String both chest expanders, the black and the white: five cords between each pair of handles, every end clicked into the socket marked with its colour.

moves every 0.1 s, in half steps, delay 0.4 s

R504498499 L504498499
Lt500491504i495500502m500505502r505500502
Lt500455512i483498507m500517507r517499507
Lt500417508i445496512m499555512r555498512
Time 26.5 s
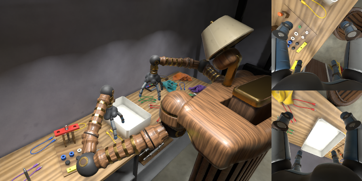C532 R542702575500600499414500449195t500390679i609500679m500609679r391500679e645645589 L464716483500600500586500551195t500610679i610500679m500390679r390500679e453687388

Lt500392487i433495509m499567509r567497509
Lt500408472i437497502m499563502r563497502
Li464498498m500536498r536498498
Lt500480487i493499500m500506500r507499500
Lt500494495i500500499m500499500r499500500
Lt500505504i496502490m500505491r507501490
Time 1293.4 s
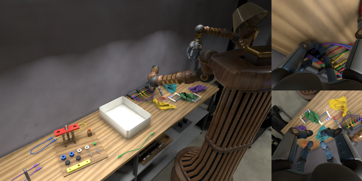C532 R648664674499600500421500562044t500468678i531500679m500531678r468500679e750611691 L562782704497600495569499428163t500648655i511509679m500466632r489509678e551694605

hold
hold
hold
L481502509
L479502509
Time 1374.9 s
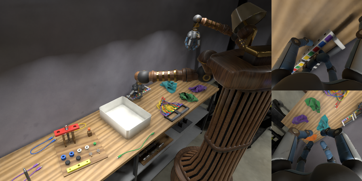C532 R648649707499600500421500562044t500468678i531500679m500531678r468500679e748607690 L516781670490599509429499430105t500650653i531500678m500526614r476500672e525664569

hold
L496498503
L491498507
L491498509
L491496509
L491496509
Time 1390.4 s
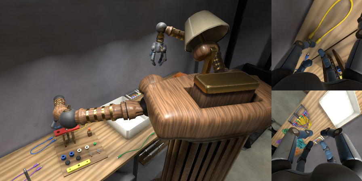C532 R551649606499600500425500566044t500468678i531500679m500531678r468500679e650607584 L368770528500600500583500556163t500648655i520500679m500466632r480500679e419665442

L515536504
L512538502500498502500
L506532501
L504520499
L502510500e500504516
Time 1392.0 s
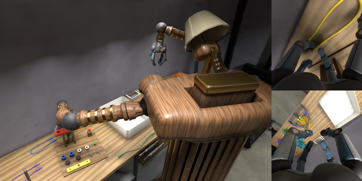C532 R551649606499600500425500566044t500468678i531500679m500531678r468500679e650607584 L371782529500600500581500558163t500648655i519500679m500466632r481500679e420671445

Li487500495r513500494
Lr512500495
Lr509500495
Li493500496r508500496
hold
hold
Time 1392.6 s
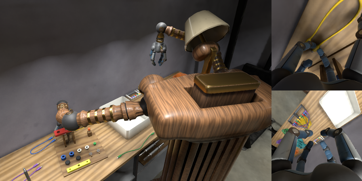C532 R551649606499600500425500566044t500468678i531500679m500531678r468500679e650607584 L371782529500600500581500558163t500648655i515500678m500466632r486500678e420672445

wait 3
L502490500
L502482500
L502478498
L504480497
L504486499
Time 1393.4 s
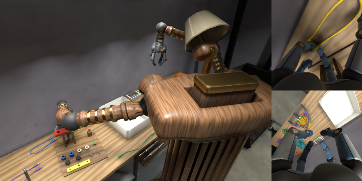C532 R551649606499600500425500566044t500468678i531500679m500531678r468500679e650607584 L371782529500600500581500558163t500648655i515500678m500466632r486500678e420672445

hold
hold
hold
L502496498
hold
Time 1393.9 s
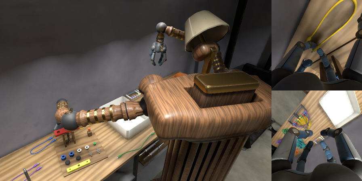C532 R551649606499600500425500566044t500468678i531500679m500531678r468500679e650607584 L372778529500600500581500558163t500648655i515500678m500466632r486500678e420670443

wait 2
R513500494 L506484501
R527502490 L509470505500502500500
R548502485 L514450510500504500500
R564504480 L518434513500504500500e493466505
R573508477 L518428513500504500500e491462509
R577508474 L518426513500506498500e493464509
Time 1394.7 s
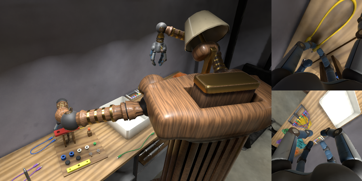C532 R552650605500600500425500566044t500468678i531500679m500531678r468500679e653608584 L372776530500600500581500558163t500648655i515500678m500466632r486500678e419668443

R577508474 L518424513500506498500e493462509
R577508474e569488478 L518418515500506500500e493458507
R577506474e574470467 L520410513500510500500e495454507
R579506474e570484469 L522402513500512498500e495450507
R575506477e563502475 L522398511500512498500e497450507
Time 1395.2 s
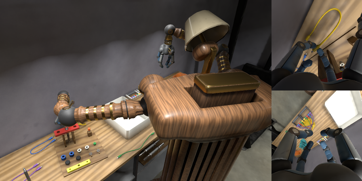C532 R568651601499600501425499566044t500468678i531500679m500531678r468500679e668610583 L376760533500600500584500555163t500648655i515500678m500466632r486500678e418659442

R568506480 L522394511500512498500e499450506
R550504484 L522394511498512498500e501444508
R531504489 L522394511498514500500e501448510
R515502494 L522394511500514500500e502450512
R506498497 L522394511500512498500e504446514
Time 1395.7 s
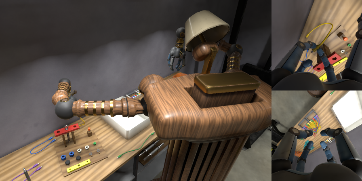C532 R589654594499600501425499566044t500468678i531500679m500531678r468500679e690607575 L381735537500600500589500546163t500648655i515500678m500466632r486500678e417645440

L522394509500512498500e506446513
L524394511500514498500e507448517
L528392510500514500500e507448521
L532392511498514500500e509450521
L540394512498516498500e510450527
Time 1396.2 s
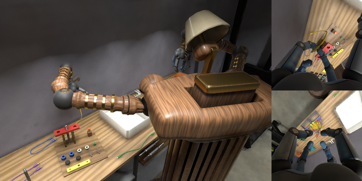C532 R596655592499600500425499566044t500468678i531500679m500531678r468500679e697608572 L386706541500600500594500535163t500648655i515500678m500466632r486500678e417629440

L547396515500518498500e512450525
L551396515500518500500e514452524
L555398516500518500500e514452528
L568412524500516498500e515454534
L584430534500514498500
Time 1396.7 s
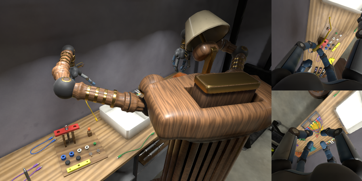C532 R596654592499600500425500566044t500468678i531500679m500531678r468500679e697608572 L394677544500600500598500521163t500648655i515500678m500466632r486500678e420614443

L597458542498510500500
L602482548498506500500e508482553
L605494551500504498500e508486557
L607498551502504498500e509488559
L606498549502504498500e512490565
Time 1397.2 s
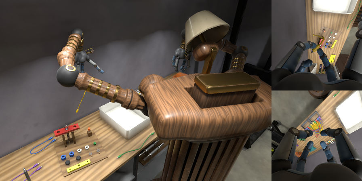C532 R596654592499600500425500566044t500468678i531500679m500531678r468500679e697608572 L411652551500600500600500505163t500648655i515500678m500466632r486500678e424601449

L606496549500504498500e514490571
L607498551500504500500
L607498551502504500500e509520586
L607498551502504498500e509528588
L605500551e523510588
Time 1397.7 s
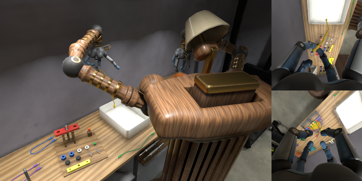C532 R596655592499600500425500566044t500468678i531500679m500531678r468500679e696608572 L440650565500600500600500500163t500648655i515500678m500466632r486500678e427596463

L604498549500504500500e535494588
L604496547e539494583
L600496544502504500500e538496577
L587498540502504498500e537498569
L561498527
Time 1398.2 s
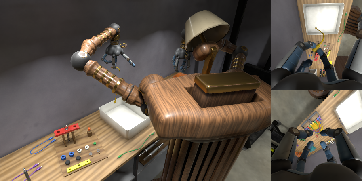C532 R596655592499600500425500566044t500468678i531500679m500531678r468500679e696608572 L468650580500600499600500497163t500648655i515500678m500466632r486500678e432597484

L535500515502502500500
L515498504
hold
L499498496
hold
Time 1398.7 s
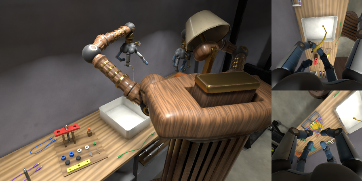C532 R597655592499600500425500566044t500468678i531500679m500531678r468500679e697607572 L493650592500600499600500494163t500648655i515500678m500466632r486500678e442595503

hold
hold
hold
hold
hold
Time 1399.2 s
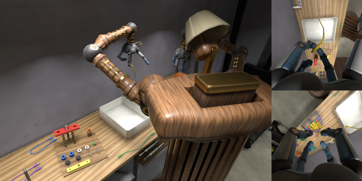C532 R597654592499600500425500566044t500468678i531500679m500531678r468500679e697608572 L494650593500600500600500493163t500648655i515500678m500466632r486500678e442595504

hold
L501500496
hold
hold
hold
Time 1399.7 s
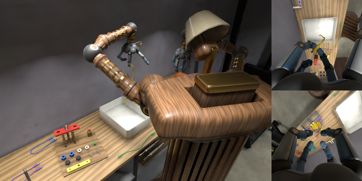C532 R597655592499600500425500566044t500468678i531500679m500531678r468500679e697608572 L494650593500600500600500493163t500648655i515500678m500466632r486500678e442595504

hold
B501499500
B503494501
L502498498 B507488501
B511481501
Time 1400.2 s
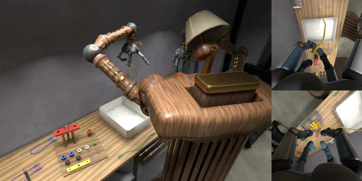C532 R597655592499600500425500566044t500468678i531500679m500531678r468500679e697608572 L494650593500600500600500493163t500648655i515500678m500466632r486500678e442595504

B514475501
B517469502
B521464502
B524459502
B526454503
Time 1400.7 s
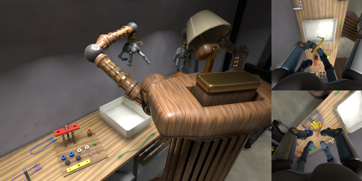C532 R599654596500600500425500566044t500468678i531500679m500531678r468500679e700608576 L497650596500600500600500493163t500648655i515500678m500466632r486500678e446595508

B528450503
B530447503
B532444503
B534442503
B535440503
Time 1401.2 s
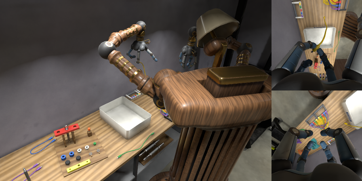C532 R618654615500600500424500565044t500468678i531500679m500531678r468500679e721608598 L516650614500600500600500494163t500648655i515500678m500466632r486500678e468595527

B535439503
B535439504
B534440504
B533441503
B533443503
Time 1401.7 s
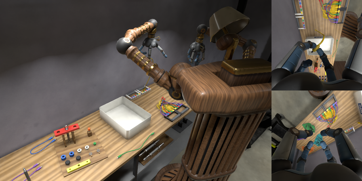C532 R641655638499600500423500564044t500468678i531500679m500531678r468500679e742608620 L539650636500600500600500495163t500648655i515500678m500466632r486500678e489595546

B532445503
B530448503
B527452503
B525457503
B522461502
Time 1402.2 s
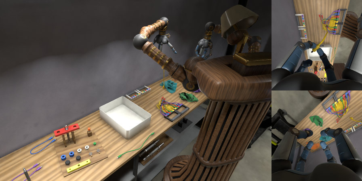C532 R669654667499600500422499563044t500468678i531500679m500531678r468500679e772608653 L567650664500600500600500497163t500648655i515500678m500466632r486500678e520595575

B519466502
B516472502
B513478501
B509484500
B505491500
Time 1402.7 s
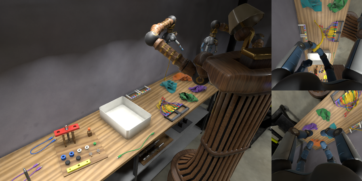C532 R686655686499600500422500562044t500468678i531500679m500531678r468500679e787607670 L584650682500600500600500498163t500648655i515500678m500466632r486500678e536595590

hold
hold
hold
hold
hold
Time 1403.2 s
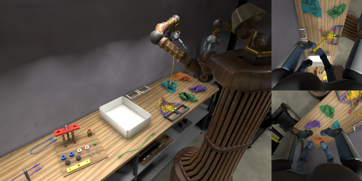C532 R695655695499600500422500562044t500468678i531500679m500531678r468500679e795607679 L593650691499600500600501498163t500648655i515500678m500466632r486500678e544595599

hold
hold
hold
hold
hold
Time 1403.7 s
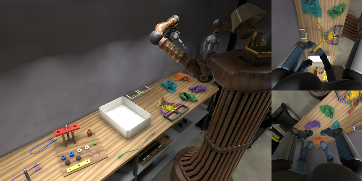C532 R694654695499600500422500562044t500468678i531500679m500531678r468500679e795608679 L592650690500600500600500498163t500648655i515500678m500466632r486500678e544595599

hold
L502512498
L502526498
L499548496
L497568496
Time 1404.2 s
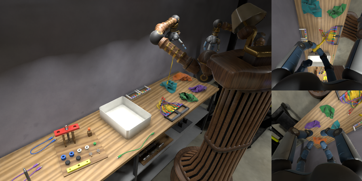C532 R694654695499600500422500562044t500468678i531500679m500531678r468500679e795608679 L592650690500600500600500498163t500648655i515500678m500466632r486500678e544595599

L497578496e487538508
L499582496e487538506
L499582496e487542508
L499582496e487544508
L495580495502498500500e487546506
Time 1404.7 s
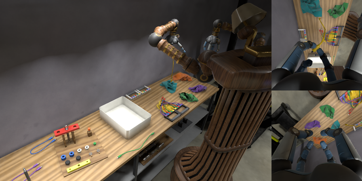C532 R694655695499600500422500562044t500468678i531500679m500531678r468500679e795608679 L592663690500600500600500498163t500648655i515500678m500466632r486500678e541602599

L489580494502496500500e486546504
L479578495502494500500e486544498
L473576494502492500500e485544494
L469576493500490500500e485548494
L467574493500490500500e487544494
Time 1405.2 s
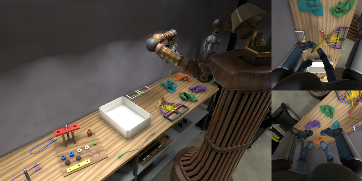C532 R694654695499600500422500562044t500468678i531500679m500531678r468500679e795608679 L591684690500600500600500499163t500648655i515500678m500466632r486500678e538611600

L465574493502490500500e489540494
L465574493502488500500
L464574491500488500500
L464574491500490500500
L462570491504490501500e490540487
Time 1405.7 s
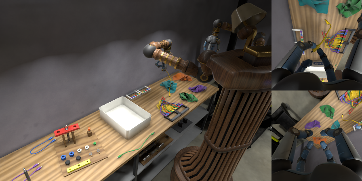C532 R694655695499600500422500562044t500468678i531500679m500531678r468500679e795608679 L583706689500600499600500507163t500648655i515500678m500466632r486500678e534623598

L456566488505488503500e489536481
L450562487507488503500e489534477
L445558486507488503500e488536473
L439552485508488503500e487530468
L435548483510488502500
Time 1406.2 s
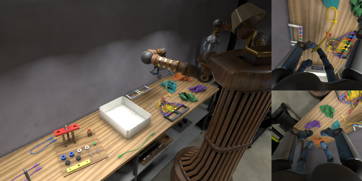C532 R694655695499600500422500562044t500468678i531500679m500531678r468500679e795607679 L572728687500600500598500518163t500648655i515500678m500466632r486500678e530634594

L433544482511488504500
L433542482511488504500
L433542484511488504500e490524463
L435542483511488504500
L433542484511488506500
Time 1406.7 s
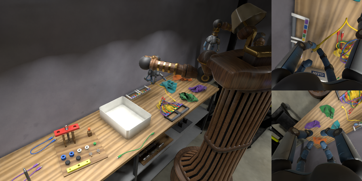C532 R694655695499600500422500562044t500468678i531500679m500531678r468500679e795608679 L554745684497600507595500531163t500648655i515500678m500466632r486500678e525645581

L433542484511488506500
L439546483509490505500e498532474
L445550484509490505500e501534480
L468554491507494503500e505540491
L489556496e507540505
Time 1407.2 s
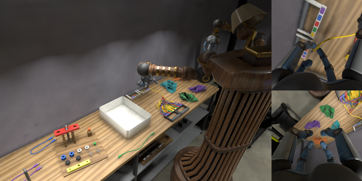C532 R694654695499600500422500562044t500468678i531500679m500531678r468500679e795608679 L536757680493599515591501540163t500648655i515500678m500466632r486500678e523651572

L500542498e506528511
L504524499
L504508497
hold
hold
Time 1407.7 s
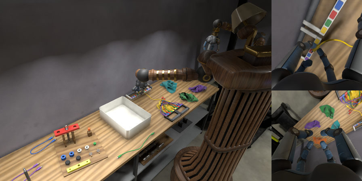C532 R694654695499600500422500562044t500468678i531500679m500531678r468500679e795607679 L524772677489597520588500547163t500648655i515500678m500466632r486500678e524661567

hold
hold
hold
hold
hold
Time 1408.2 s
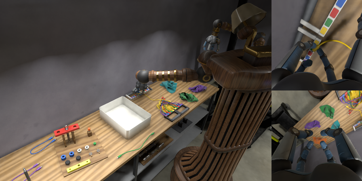C532 R694654695499600500422500562044t500468678i531500679m500531678r468500679e795608679 L524775677489597520588500547163t500648655i515500678m500466632r486500678e524663568

L502496500
L502496502
L504496501
hold
hold
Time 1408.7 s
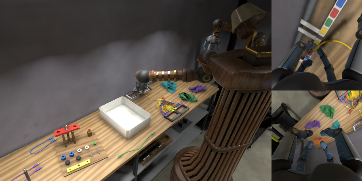C532 R694654695499600500422500562044t500468678i531500679m500531678r468500679e795608679 L524775677489597520588500547163t500648655i515500678m500466632r486500678e524663568

hold
L502500500502498500500
L502504500502496500500
L502504498502496502500
L502504498
L502506498504500501500
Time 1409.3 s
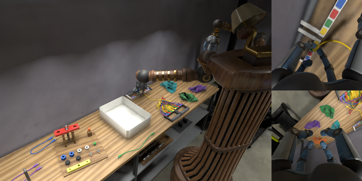C532 R694654695499600500422500562044t500468678i531500679m500531678r468500679e795608679 L524775678489597520588500547163t500648655i515500678m500466632r486500678e524663568

L502508498504500501500
L504508497502500502500
hold
L502508500
L502508498500500500500
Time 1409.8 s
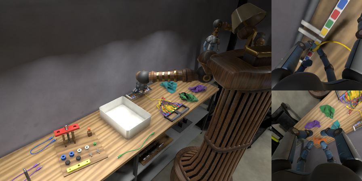C532 R694654695499600500422500562044t500468678i531500679m500531678r468500679e795608679 L524776678488597523587500549163t500648655i515500678m500466632r487500677e524664567

hold
hold
hold
L504500497
L504496497
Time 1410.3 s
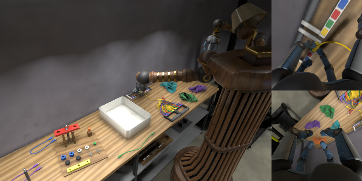C532 R694655695499600500422500562044t500468678i531500679m500531678r468500679e795608680 L524776678487596524587500549163t500648655i517500678m500466632r488500677e524665566

L504492497
L504488499
Le499490510
hold
L502496498
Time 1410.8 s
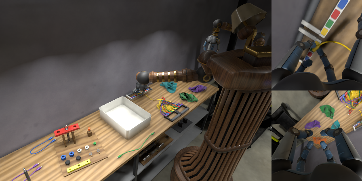C532 R694655695499600500422500562044t500468678i531500679m500531678r468500679e795608679 L524776678487596524587500549163t500648655i517500678m500466632r487500677e524665566

hold
hold
hold
hold
Li484500490r516500490
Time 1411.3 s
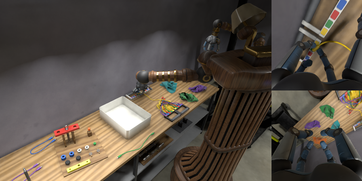C532 R694654695499600500422500562044t500468678i531500679m500531678r468500679e795608679 L524775678487596524587500549163t500648655i516500678m500466632r487500677e524663566

hold
hold
hold
hold
hold
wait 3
